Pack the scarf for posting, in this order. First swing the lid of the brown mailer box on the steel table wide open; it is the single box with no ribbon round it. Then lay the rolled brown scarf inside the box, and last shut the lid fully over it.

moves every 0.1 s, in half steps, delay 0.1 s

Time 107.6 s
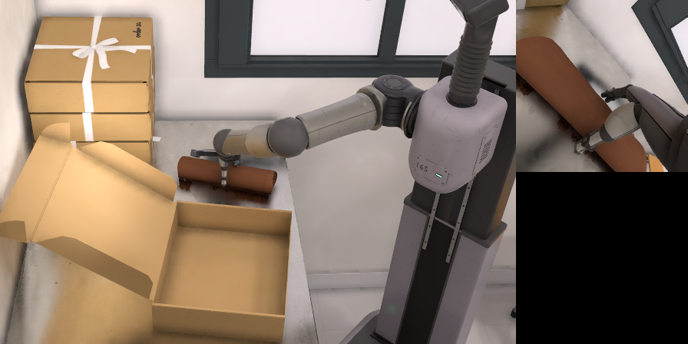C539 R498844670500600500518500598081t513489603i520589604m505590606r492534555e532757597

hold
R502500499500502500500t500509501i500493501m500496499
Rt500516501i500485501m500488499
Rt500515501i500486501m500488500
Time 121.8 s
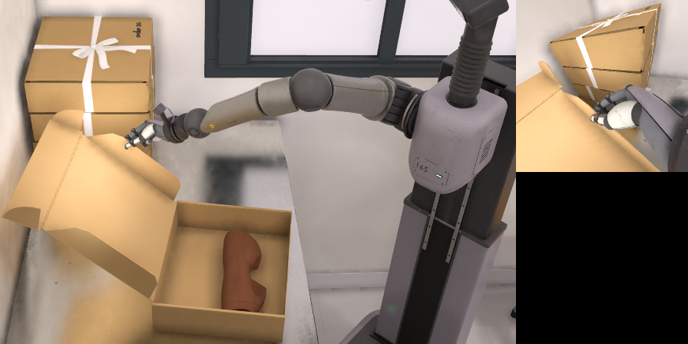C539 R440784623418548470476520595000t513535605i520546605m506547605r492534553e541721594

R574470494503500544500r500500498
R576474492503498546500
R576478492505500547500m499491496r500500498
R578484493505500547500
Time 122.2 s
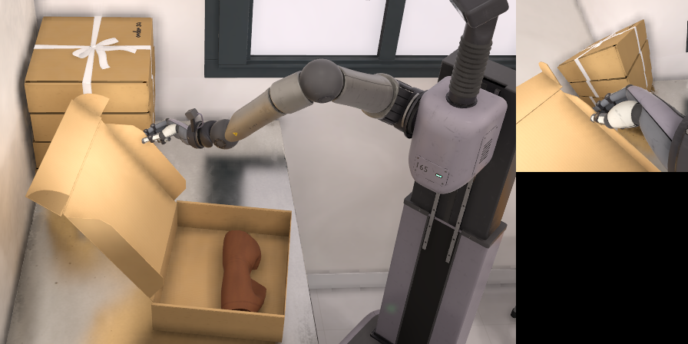C539 R451779622409528471473511596000t513536605i520547605m506547605r492534551e546715593

R578488493503500546500r500500498
R582494492503498546500
R582500492503498546500
R582506492505498545500t501514495r500501499
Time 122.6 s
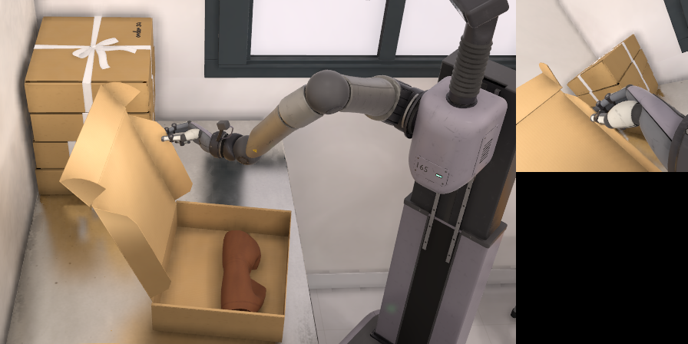C539 R463777621404505472472502596000t513536605i520547605m506547606r492534549e549718587

R582510492505498545500
R580516493505498545500
R580522493503498546500
R576528492503500546500r500501499
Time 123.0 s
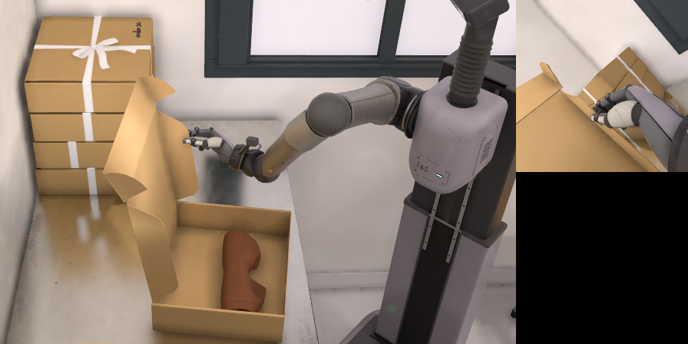C539 R475777620406482471472493596000t513535605i520547605m506547606r492535548e551727580

R574532492503500544500e489588485
R564532493503500538500
R551530494503498530500
R532520496503498519500
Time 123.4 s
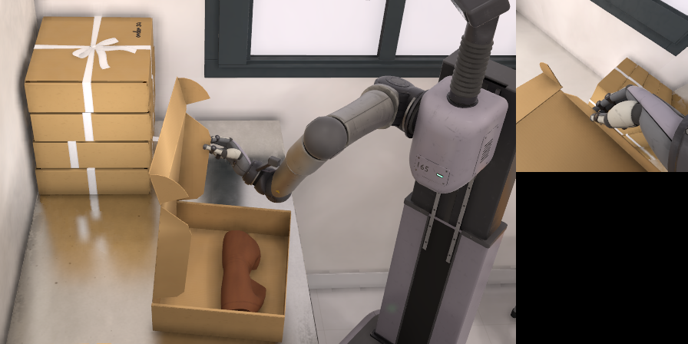C539 R487781619412462471475485596000t514536605i520547605m506547606r492536547e550740577

hold
R504506499501500504500t499513495m498490495
hold
hold
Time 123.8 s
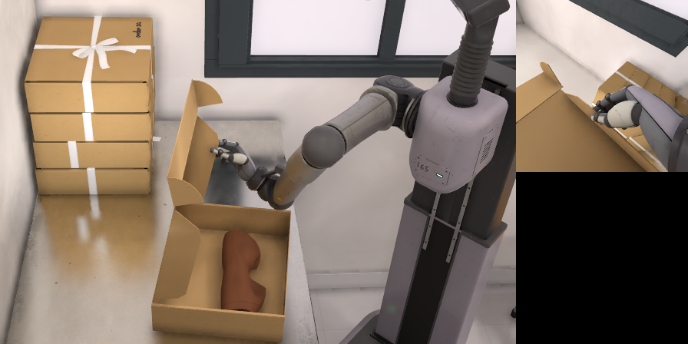C539 R490783619415456470476482595000t513536605i520547605m506547606r492536547e549745576

hold
Rt500507498i500498499m500495498
Rt501500500i500501500m501500500
Rt500498500i500502500m500502500
Rt500497500i500503500m500503500
Rt499496500i500504500m500504500
Rt499491500i500507500m500507500r500499502
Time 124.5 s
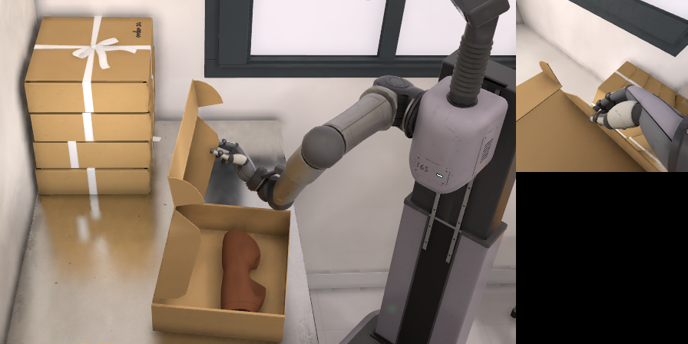C539 R490783619415456470475482595003t514533605i520549605m506549606r492536547e549746576

Rt499489499i500508500m500508500r500499504
Ri500505500m500505500r500498505
Rt500495499r500499505
Rr500499504
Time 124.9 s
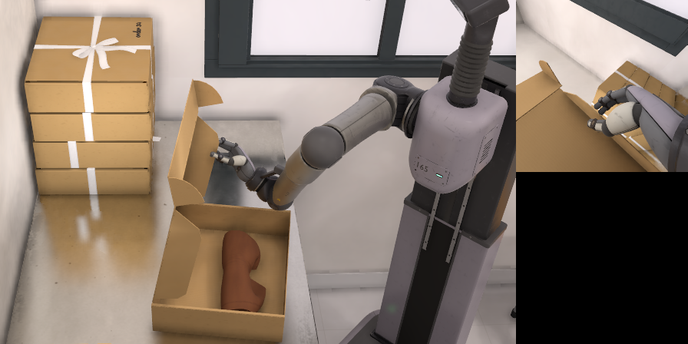C539 R490783619415456470475482595020t513524605i520557605m506556606r492535551e549746576

Rr500500503
hold
Rr500500501
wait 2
R532502496t500494500i500506500m500506499
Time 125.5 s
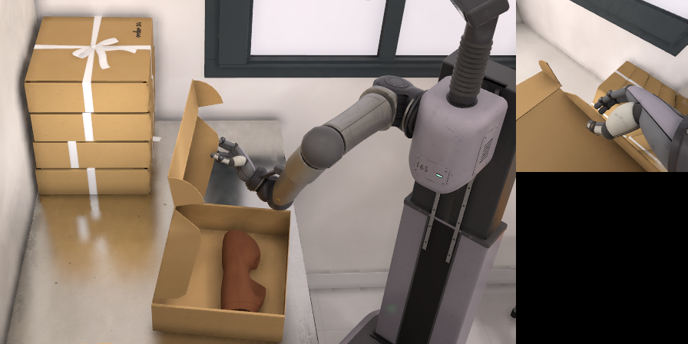C539 R490783619415456470475482595022t513522604i520557605m506557606r492534555e549746576

R560500492498500500500t500496500i500504500m500505499
R586482487495500497500t500488500i500512500m499512500
R594460480487502493500t500485500i500515500m499515500e545430478
R571448472479506486500
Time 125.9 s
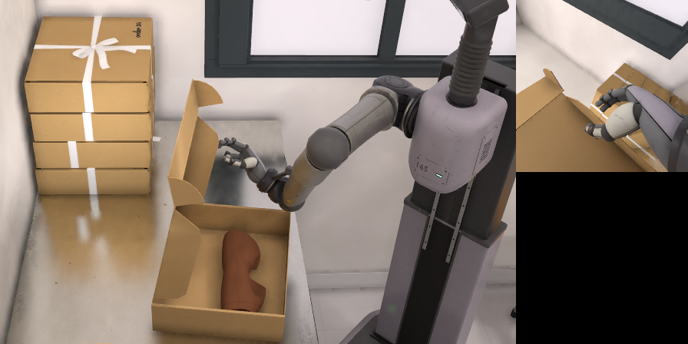C539 R498783617415457471475484596039t513514604i520565605m505565605r492534555e552745574

R542450465468508480500
R516456461463510476500
R506460458459512473500
R503460457460512471500t500499500e541370551
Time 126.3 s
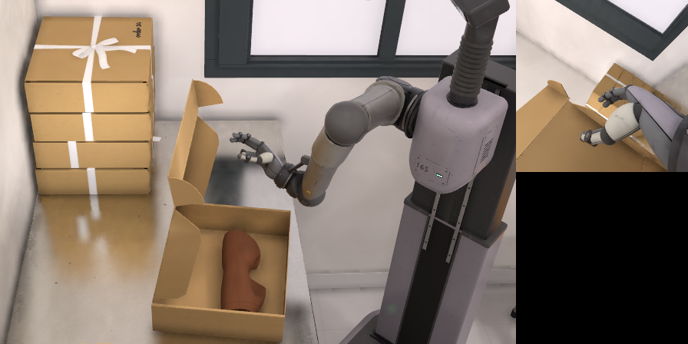C539 R505775612409463482479503598059t513504604i520575605m505575605r492534555e559727574

R503460457458510471500e537374565
R502458459458510471500e534384577
R502460459458510471500e533396583
R501460457458510471500e529408588
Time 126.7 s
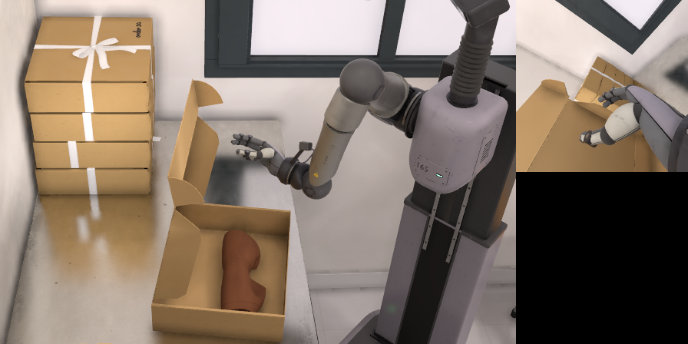C539 R505770606403475495488528595060t513503604i520575605m505575605r492534555e565707583

R501460457457510473500e525420591
R500458459457510473500e518432593
R500458459457510473500e511444594
R500458459458510471500
